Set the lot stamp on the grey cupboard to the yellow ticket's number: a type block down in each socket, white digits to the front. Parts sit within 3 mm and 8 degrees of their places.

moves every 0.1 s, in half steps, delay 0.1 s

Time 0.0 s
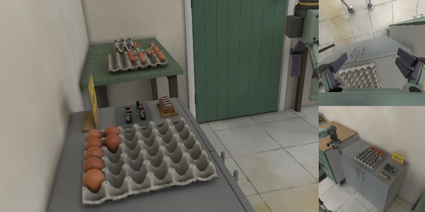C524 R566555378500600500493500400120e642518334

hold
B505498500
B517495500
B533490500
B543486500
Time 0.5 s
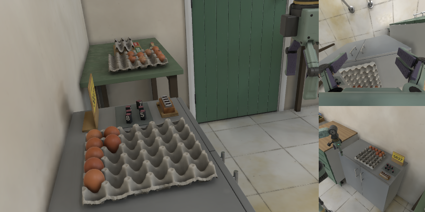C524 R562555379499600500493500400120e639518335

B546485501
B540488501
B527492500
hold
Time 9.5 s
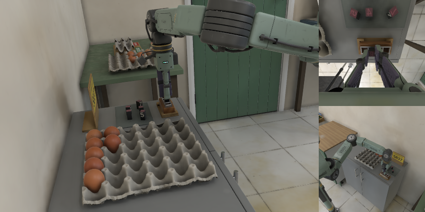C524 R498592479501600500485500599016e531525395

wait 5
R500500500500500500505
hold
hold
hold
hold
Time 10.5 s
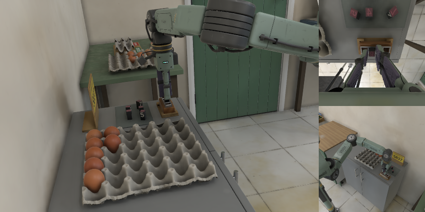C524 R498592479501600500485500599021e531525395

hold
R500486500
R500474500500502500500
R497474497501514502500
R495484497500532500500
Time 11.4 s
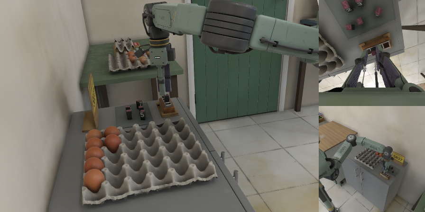C524 R496587477500600500523500597021e531526394

R482500489500586500500
R482500486498588501500
R481500487500588500500
R481502487500586500500
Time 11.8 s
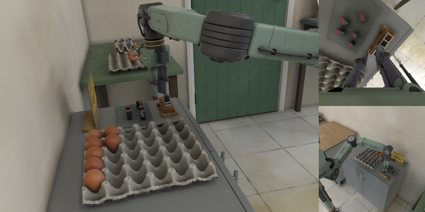C524 R491587474500600500581500559021e530530393

R481502487500588500500
R484500488500588500500
R484500488500586500500
R481500487500586500500
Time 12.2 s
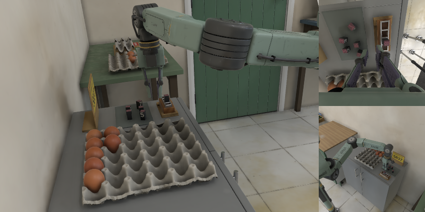C524 R487587472500600500600500498021e529534392

R481500487500586500500
R482500489500586500500
R482500489501588502500
R482500489501588502500
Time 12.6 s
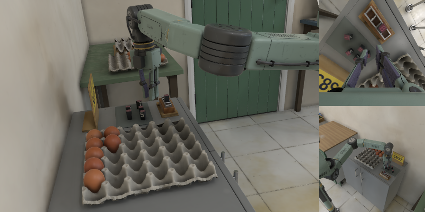C524 R483587469500600500579500438021e529537392

R484500488498586501500
R482500486498588501500
R481500487500588500500
R482504489500584500500
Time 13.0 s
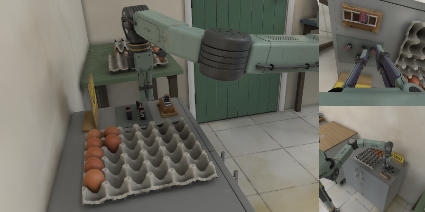C524 R479587467500600500526500403021e529539392

R486516491500574500500
R492528494500556500500
R495532497500532500500
R499526498500514500500
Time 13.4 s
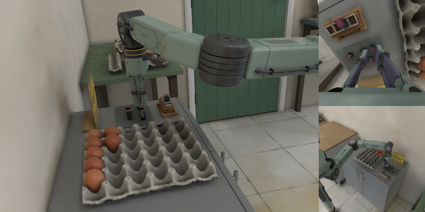C524 R477591465500600501478501403021e528542391

R500514500
R500504500
hold
hold
R500504500
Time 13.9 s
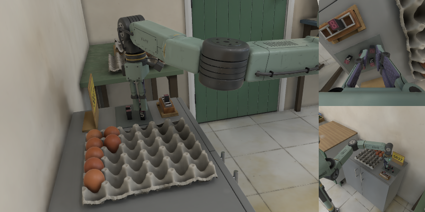C524 R477594465500600500475501403021e528544391

R500510500
R500518500
R500520500
R500516500
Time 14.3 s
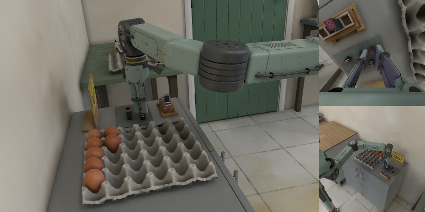C524 R477596465500600500475500403021e528545391

R500512500
hold
hold
R500500500500502500492
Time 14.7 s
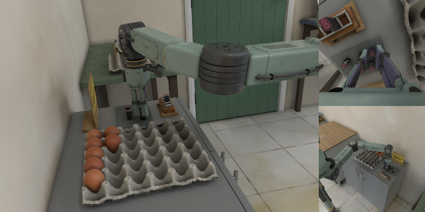C524 R477599465500600500475501403021e528546391

hold
hold
hold
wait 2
R500484500
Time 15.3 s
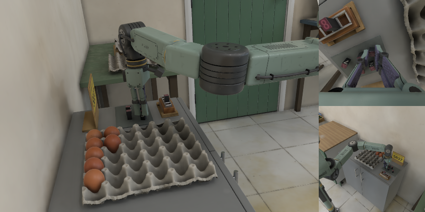C524 R477599465500600500474501403016e528546391

R500466500500496500500
R503440500500486500500
R504426502500470500500
R512438505500448500500e503474503
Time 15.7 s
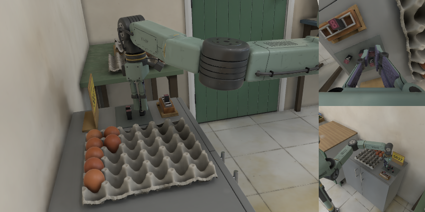C524 R477592465500600501478501402016e528542391

R522462510501428502500e505484496
R530484513503416500500e506486492
R534496515503414500500
R537500515502414499500
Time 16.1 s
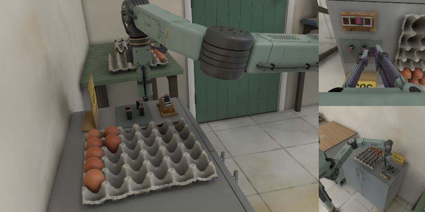C524 R481582467499600501527502404016e529537391

R537500515503414500500
R537500515501412502500
R536500514501412502500
R537500515501414502500
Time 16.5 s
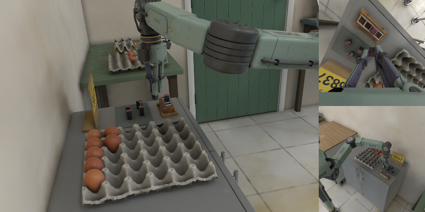C524 R489582470497600501579503439016e531534389

R537500515501414502500
R532500512501422502500
R524502509500436500500
R515514505502458499500
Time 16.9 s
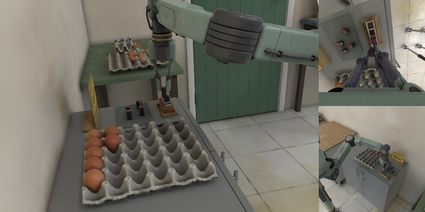C524 R497582473495600500600505496016e532529389

R507524505502482499500
R501528502500494500500
R500526500
R500516500
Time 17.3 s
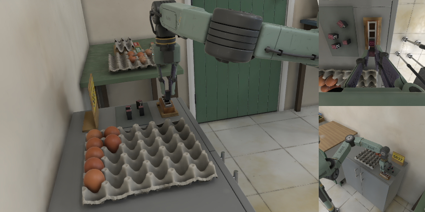C524 R499587473496600499599504515016e532529389

hold
hold
hold
R500502500500500503500
R501506502500500506500
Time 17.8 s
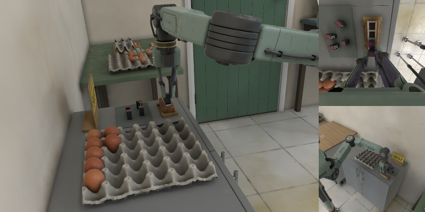C524 R499589473495600499599505515016e532530389

R501508502
R500510500
R499510498
R500510500
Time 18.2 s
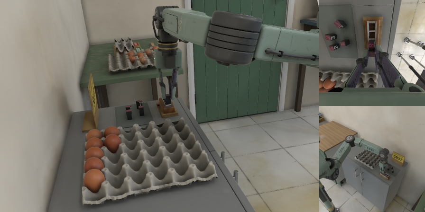C524 R499590474493600499599507515016e532530388

R500508500
hold
hold
hold
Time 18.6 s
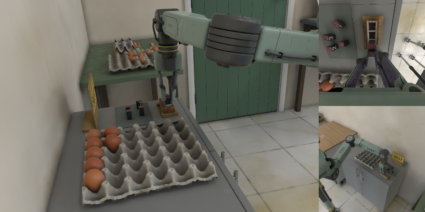C524 R499592473493600499599507515016e532531388

R500500500500500500510
R500500500500500500507
hold
hold
hold
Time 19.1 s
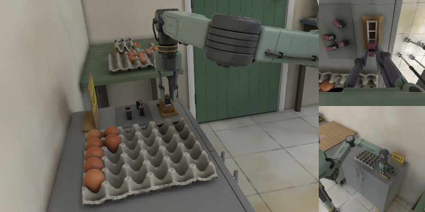C524 R499592473493600499599507515023e532531388

hold
R500486500
R496474501
R483476502500504500500
R463484503499510498500
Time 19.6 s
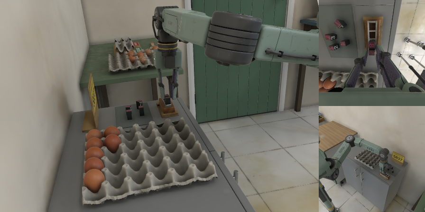C524 R499589473493600499599507515023e532530388

R433494506499516496500
R405500507500522494500
R390502509500526494500
R392504507500524494500
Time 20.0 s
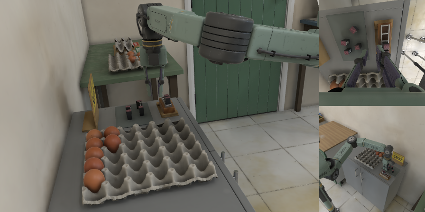C524 R485587475496600499600504504023e529532395

R406516505500522497500
R432530504500518497500
R460532503500510500500
R483526502
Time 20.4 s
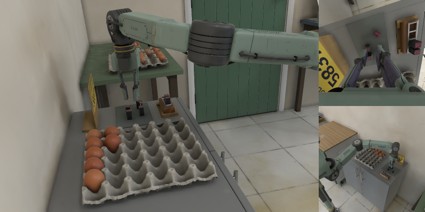C524 R467589476500600500599500490023e524536408

R496514501
hold
hold
hold
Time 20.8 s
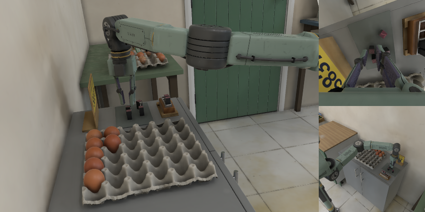C524 R464594477500600500599500487023e523538409

R500504500
R500510500
R500516500
R500520500
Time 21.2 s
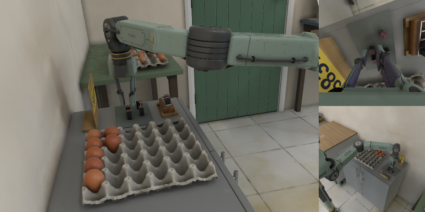C524 R464595477500600500599500487023e523539409

R500518500
R500512500
R500506500
hold
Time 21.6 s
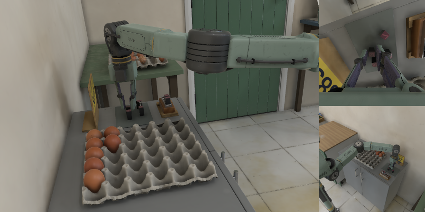C524 R464599477500600500599500487023e523541409

hold
R500500500500502500490
hold
R500500500500500500500
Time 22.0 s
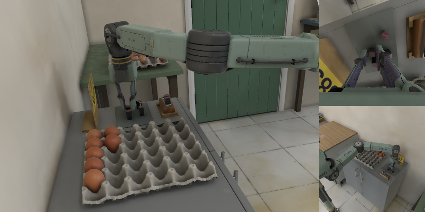C524 R464599477500600500599500486022e523541409

hold
hold
R500498500500500500497
hold
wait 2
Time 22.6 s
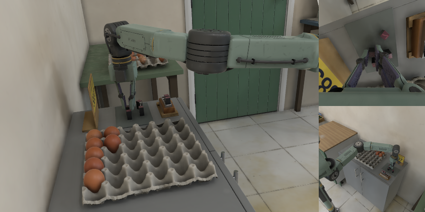C524 R464599477500600500599500486016e523541409

R500488500
R500472500
R501448502500498500500
R507434502500494500500
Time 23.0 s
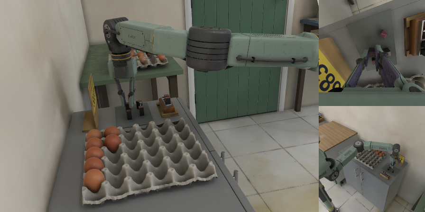C524 R463596477500600500599500486016e523539409

R527438506500488503500
R547454512500484503500
R571474517500482503500
R592490523500480503500
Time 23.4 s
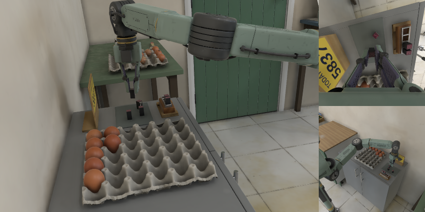C524 R471583478498600500600502496016e525532407

R601500523500478503500
R595502523500480500500e510492475
R575502519500484500500e505496488
R557504514500486500500
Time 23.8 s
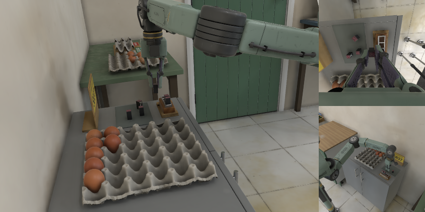C524 R489582482496600499599504509016e528529400

R531516508
R512528505
R504530502
R500522500
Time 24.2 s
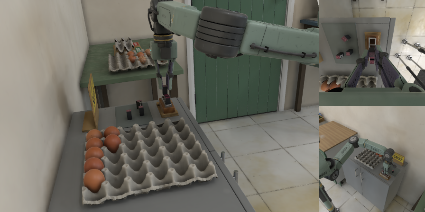C524 R497585484495600499599505515016e528529399

R500512500
hold
hold
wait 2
R498502501502498499500
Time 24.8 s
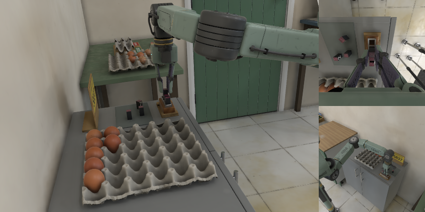C524 R497589484496600499599504515016e528531399

R498504501
R500508500
R500508500
R500510500
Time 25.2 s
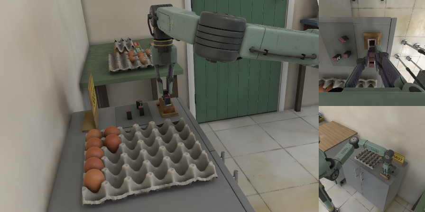C524 R497590484496600500599504516016e528531399

R500510500
R500500500
hold
hold
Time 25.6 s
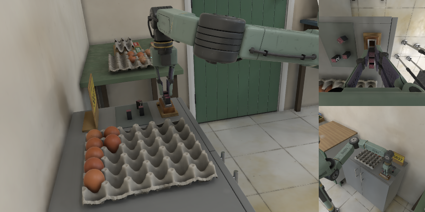C524 R497591484496600500599504516016e527532399

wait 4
R500502500
R501504502
R501508502
R500508500
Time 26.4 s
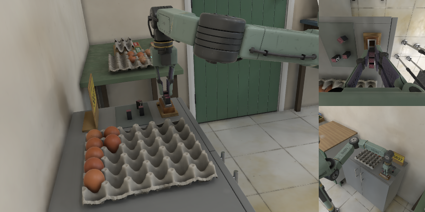C524 R497591484496600500599504516016e527532399

hold
R500502500
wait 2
R500500500499500498507
hold
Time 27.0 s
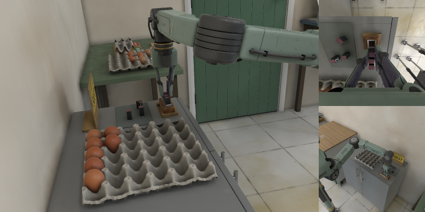C524 R497592484496600500599504516016e527532399

hold
hold
hold
hold
R500486500
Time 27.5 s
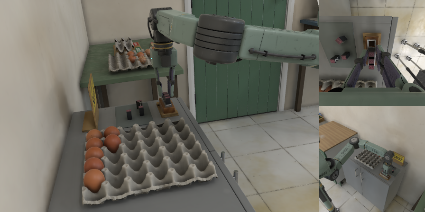C524 R497592484497600499599503516023e527532399

R498474501500504500500
R489474502500514500500
R473484503502530499500
R450494504500552497500
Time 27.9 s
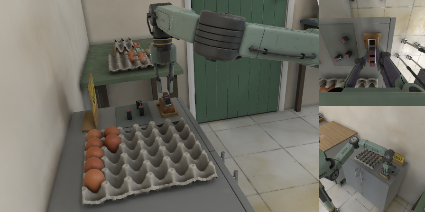C524 R496588485497600499599503512023e527531400

R433500506500570497500
R426502509499580498500
R424504508499582498500
R436516506500570500500
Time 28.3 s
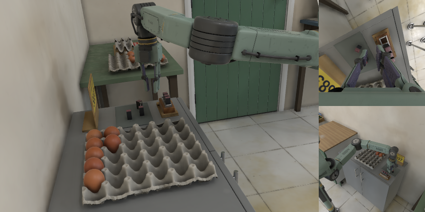C524 R483587486499600500593501464023e525534406

R453530504500554500500
R474532501498532501500
R487526501498514501500
R498514501
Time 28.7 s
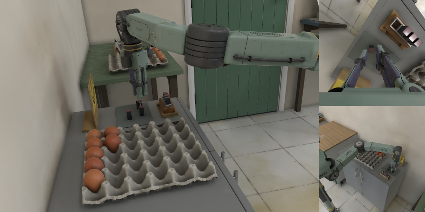C524 R473591487500600500573500432023e523539412

hold
R500500500
hold
hold
R500504500
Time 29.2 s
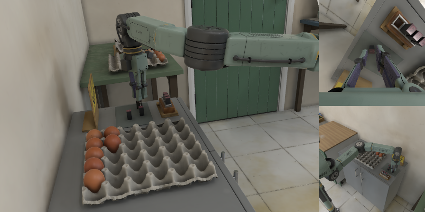C524 R472594487500600500571500430023e523540413

R499508498
R499516498
R500520500
R500520500
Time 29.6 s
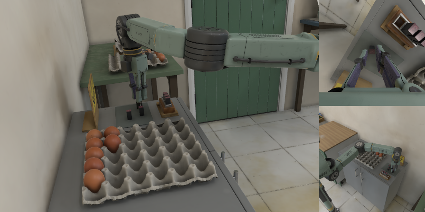C524 R472596487500600500571500430023e522541412

R500514500
hold
hold
R500500500500500500490
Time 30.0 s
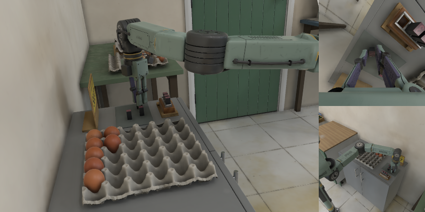C524 R472599487500600500571500430023e522542412

hold
hold
hold
hold
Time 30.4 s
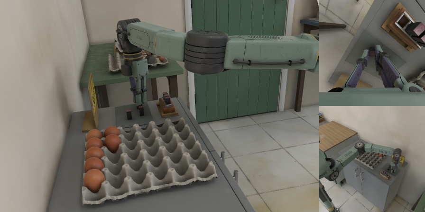C524 R472599487500600500571500430016e522542412

hold
R500484500
R500466500500498500500
R504442502501488502500
R511430501501474502500
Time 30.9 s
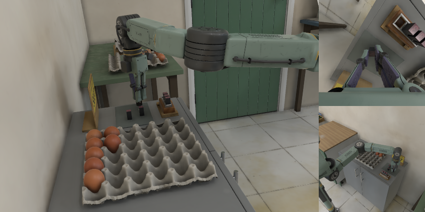C524 R472594487500600500572500431016e523540412

R531438502501452502500
R552460505501434502500
R573482508501422502500
R582494508501420502500
